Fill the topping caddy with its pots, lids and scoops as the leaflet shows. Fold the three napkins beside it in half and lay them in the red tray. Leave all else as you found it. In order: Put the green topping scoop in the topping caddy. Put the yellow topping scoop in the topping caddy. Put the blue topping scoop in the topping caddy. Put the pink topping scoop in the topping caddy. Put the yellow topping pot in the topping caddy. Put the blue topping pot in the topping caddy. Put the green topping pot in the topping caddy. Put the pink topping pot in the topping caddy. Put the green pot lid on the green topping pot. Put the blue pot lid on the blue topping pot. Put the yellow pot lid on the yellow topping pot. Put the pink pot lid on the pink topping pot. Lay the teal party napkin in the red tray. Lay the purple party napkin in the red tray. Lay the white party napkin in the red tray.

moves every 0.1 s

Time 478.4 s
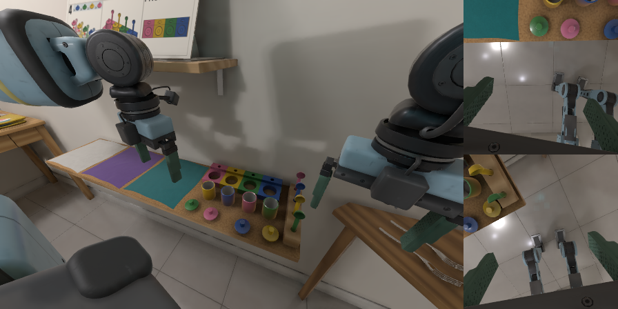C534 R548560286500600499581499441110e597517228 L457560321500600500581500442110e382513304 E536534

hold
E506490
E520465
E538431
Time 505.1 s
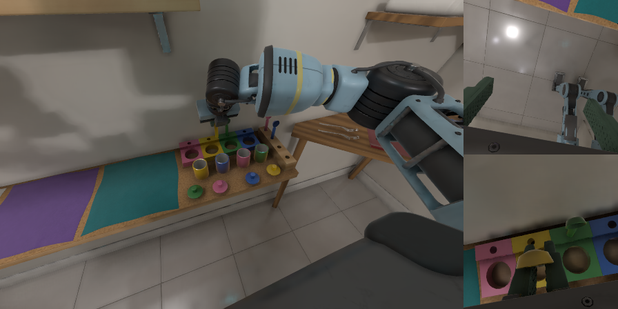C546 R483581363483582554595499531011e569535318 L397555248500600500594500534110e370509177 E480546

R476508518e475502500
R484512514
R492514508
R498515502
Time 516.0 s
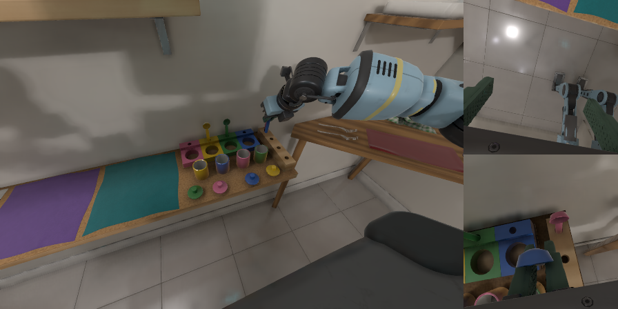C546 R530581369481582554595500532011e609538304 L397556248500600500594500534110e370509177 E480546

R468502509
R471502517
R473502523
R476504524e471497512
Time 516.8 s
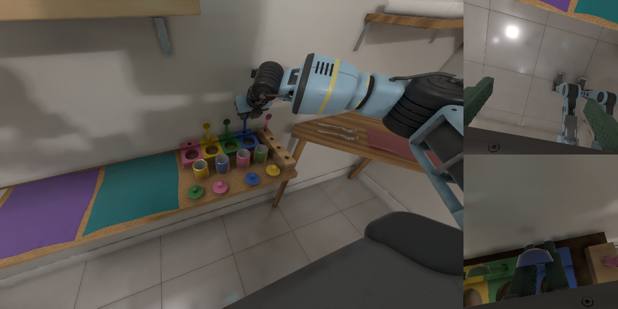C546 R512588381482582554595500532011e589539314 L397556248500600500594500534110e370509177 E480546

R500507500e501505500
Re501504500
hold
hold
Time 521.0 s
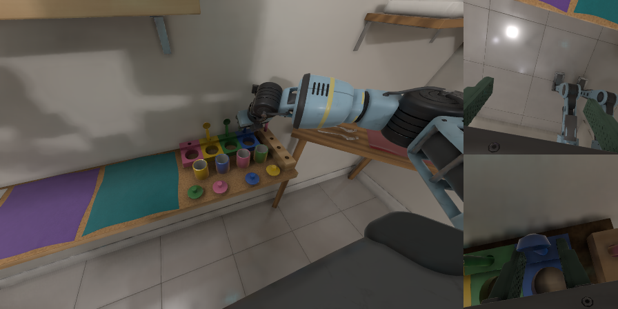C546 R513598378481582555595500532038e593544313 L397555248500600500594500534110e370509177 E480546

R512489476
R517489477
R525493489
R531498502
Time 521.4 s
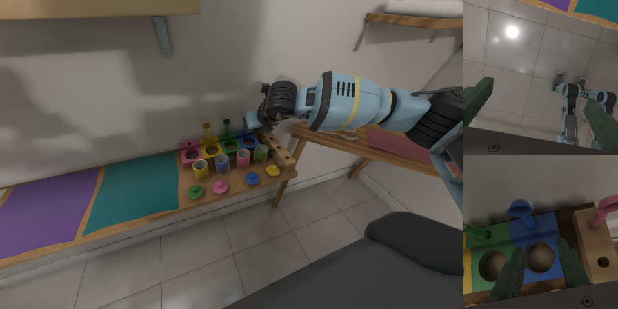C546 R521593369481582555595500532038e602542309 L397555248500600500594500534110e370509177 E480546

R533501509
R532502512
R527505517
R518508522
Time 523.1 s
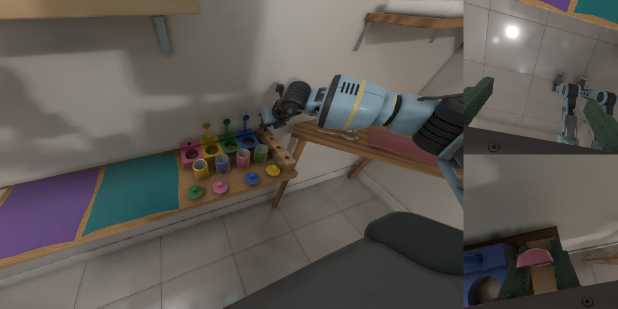C546 R534599384482582554595500532025e605544307 L397555248500600500594500534110e370509177 E480546

R500500500
R500500500500500500493
hold
R500500500500500500495
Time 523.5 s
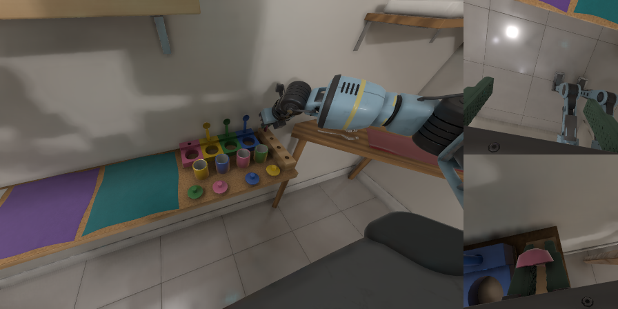C546 R534599384482582554595500532012e605544307 L397555248500600500594500534110e370509177 E480546

hold
hold
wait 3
R500495500
R500488500
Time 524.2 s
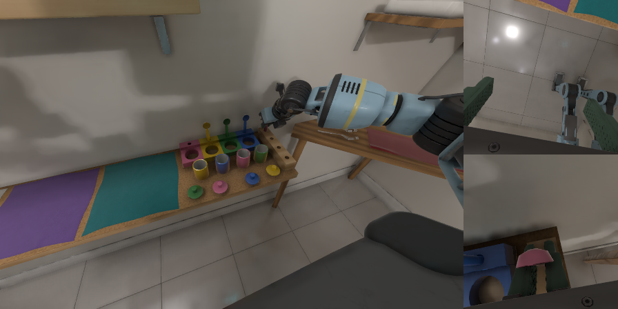C546 R534598384482582555595500532011e605544307 L397555248500600500594500534110e370509177 E480546

R500480500
R500475499
R499469498
R496467495
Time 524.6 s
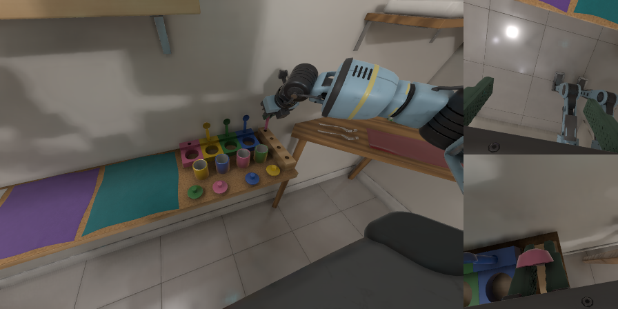C546 R534586384482582555595500531011e606541307 L397555248500600500594500534110e370509177 E480546

R488476485499499499500
R480490476
R474498474500500500500e492494504
R471501476
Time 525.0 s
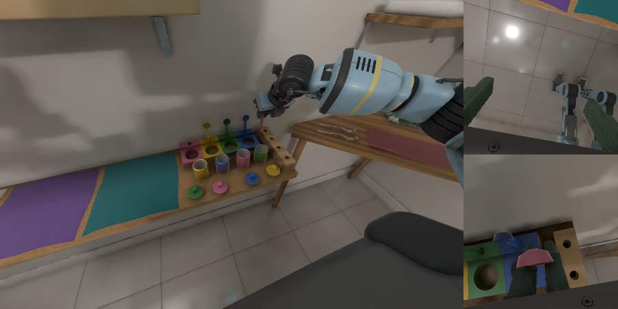C546 R527582376482582554595500532011e604538307 L397555248500600500594500534110e370509177 E480546

R467501480
R466502484
R464501486
R463500486
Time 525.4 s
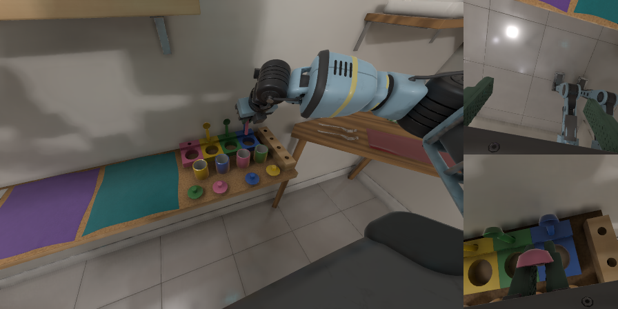C546 R512583368482582554595500532011e595537312 L397556248500600500594500534110e370509177 E480546

R464500487
R464500488e469495509
R464500488
R464499488
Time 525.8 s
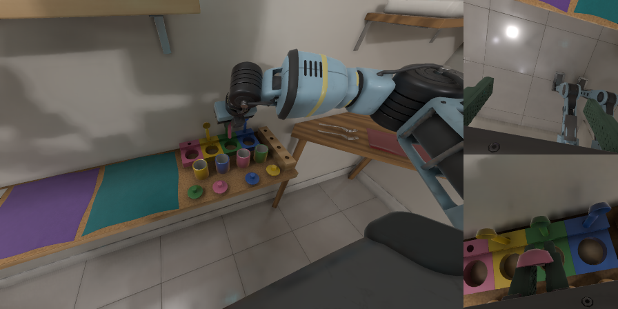C546 R495582362482582554595500532011e582535316 L397555248500600500594500534110e370509177 E480546

R464500487
R464500487
R464500488
R463500490
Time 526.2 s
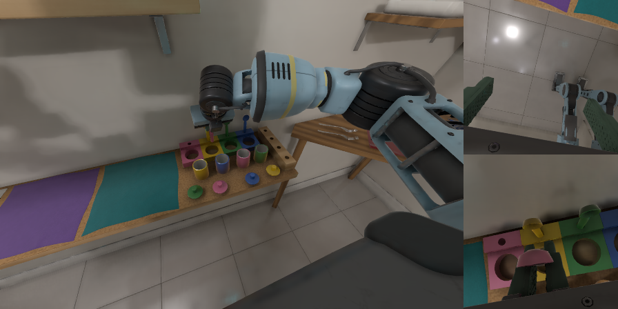C546 R481582358482582554595500532011e568535318 L397555248500600500594500534110e370509177 E480546

R463500494
R463500501
R464500510
R468501516
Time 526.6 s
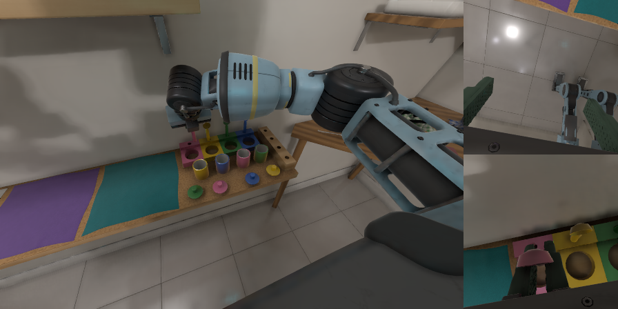C546 R464583359482582554595500532011e552535317 L397555248500600500594500534110e370509177 E480546

R476507515
R485514511
R493516506
R498513502
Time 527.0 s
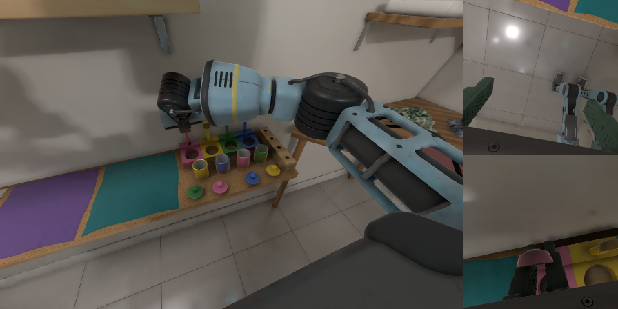C546 R458588363482582554595500532011e543538316 L397555248500600500594500534110e370509177 E480546

R500507500
hold
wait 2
R500501501
hold
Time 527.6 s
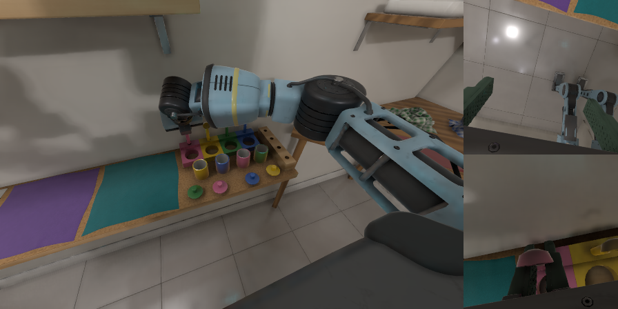C546 R458589363482582554595500532011e543540316 L397555248500600500594500534110e370509177 E480546

R500503501
R500505500
R500506500
R500506500
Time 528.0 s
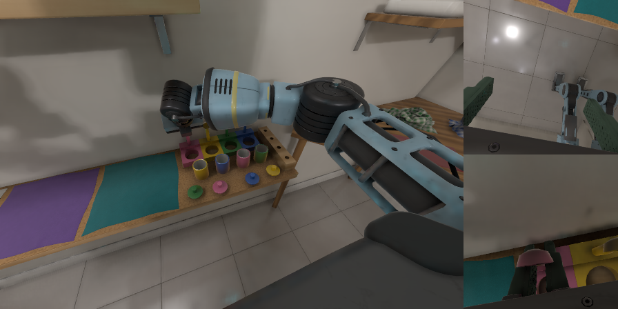C546 R458591363482582554595500532011e543540316 L397555248500600500594500534110e370509177 E480546

R500506500
R500506500
R500506500
R500506500
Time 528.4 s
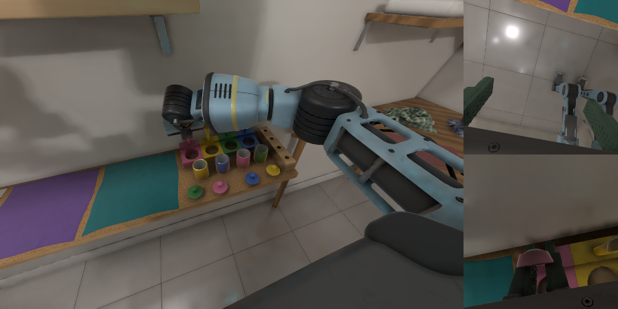C546 R458594363482582554595500532011e543542316 L397555248500600500594500534110e370509177 E480546

R500506500
R500506500
R500506500
R500505500
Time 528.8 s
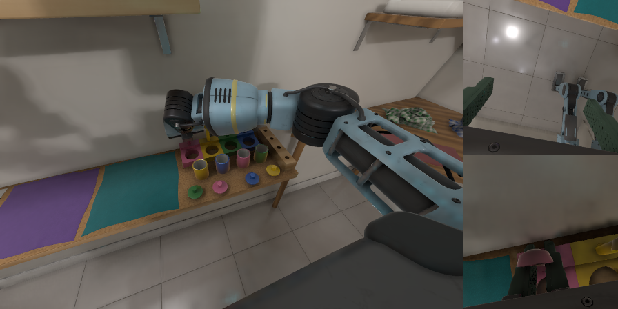C546 R458596363482582554595500532011e543543316 L397555248500600500594500534110e370509177 E480546

R500505500
R500506500
R500506500
R500506500
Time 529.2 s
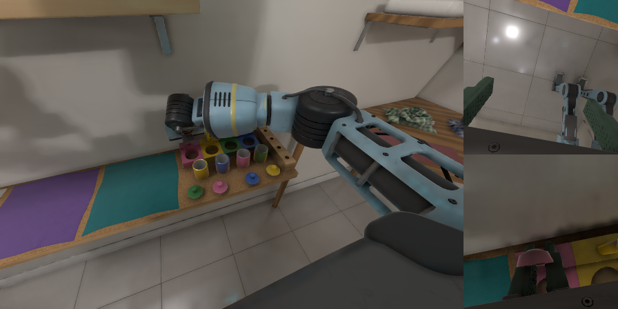C546 R458599363482582554595500532011e543544316 L397555248500600500594500534110e370509177 E480546

R500505500
R500500500
hold
hold
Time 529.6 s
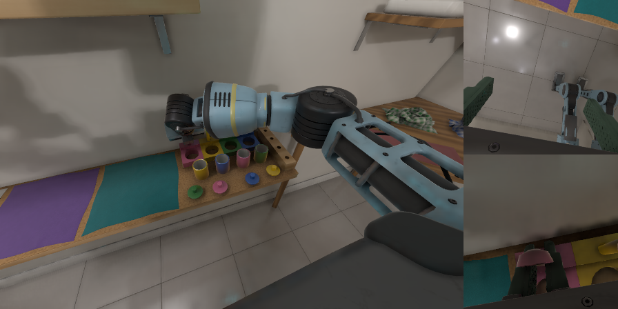C546 R458599363482582554595500532011e543544316 L397555248500600500594500534110e370509177 E480546

hold
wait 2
R500500500500500500540
R500500500500500500540
R500500500500500500539
